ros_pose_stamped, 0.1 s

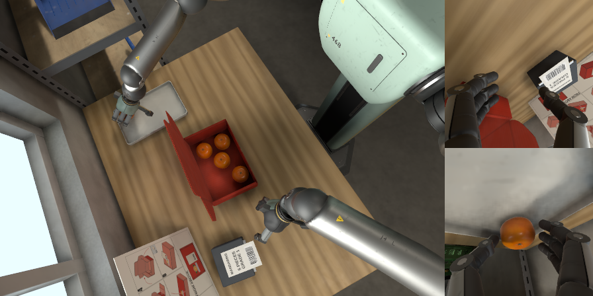R 784 -401 822, 46 -31 -83, 70 70 13, 69, tips 0 -44 145, 23 42 146, 0 42 147, -23 42 147. L 520 245 893, 42 1 -91, 70 64 32, 70, tips 0 45 145, 23 -43 147, 0 -43 147, -23 -43 147. Base. Camera 547 215 1716, -4 -29 -96, -88 47 -11
right_pose: {position: {x: 0.7841, y: -0.4007, z: 0.8219}, orientation: {x: 0.384, y: 0.876, z: -0.052, w: 0.288}}
right_gripper: {position: 0.0692}
right_thumb: {thumb_x: 0.0000, thumb_y: -0.0444, thumb_z: 0.1452}
right_index: {index_x: 0.0230, index_y: 0.0421, index_z: 0.1465}
right_middle: {middle_x: 0.0000, middle_y: 0.0425, middle_z: 0.1468}
right_ring: {ring_x: -0.0230, ring_y: 0.0420, ring_z: 0.1467}
left_pose: {position: {x: 0.5200, y: 0.2449, z: 0.8930}, orientation: {x: 0.414, y: 0.885, z: 0.094, w: 0.191}}
left_gripper: {position: 0.0700}
left_thumb: {thumb_x: 0.0000, thumb_y: 0.0445, thumb_z: 0.1452}
left_index: {index_x: 0.0230, index_y: -0.0435, index_z: 0.1467}
left_middle: {middle_x: 0.0000, middle_y: -0.0432, middle_z: 0.1467}
left_ring: {ring_x: -0.0230, ring_y: -0.0432, ring_z: 0.1467}
base: {forward: 0.0000, left: 0.0000, turn_left: 0.000}

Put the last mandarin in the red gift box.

right_pose: {position: {x: 0.7852, y: -0.4018, z: 0.8205}, orientation: {x: 0.384, y: 0.875, z: -0.052, w: 0.289}}
right_gripper: {position: 0.0631}
right_thumb: {thumb_x: 0.0000, thumb_y: -0.0415, thumb_z: 0.1452}
right_index: {index_x: 0.0230, index_y: 0.0396, index_z: 0.1464}
right_middle: {middle_x: 0.0000, middle_y: 0.0397, middle_z: 0.1468}
right_ring: {ring_x: -0.0230, ring_y: 0.0395, ring_z: 0.1467}
left_gripper: {position: 0.0697}
left_thumb: {thumb_x: 0.0000, thumb_y: 0.0442, thumb_z: 0.1450}
left_middle: {middle_x: 0.0000, middle_y: -0.0428, middle_z: 0.1467}
left_ring: {ring_x: -0.0230, ring_y: -0.0428, ring_z: 0.1467}
base: {forward: -0.0002, left: -0.0001, turn_left: 0.000}
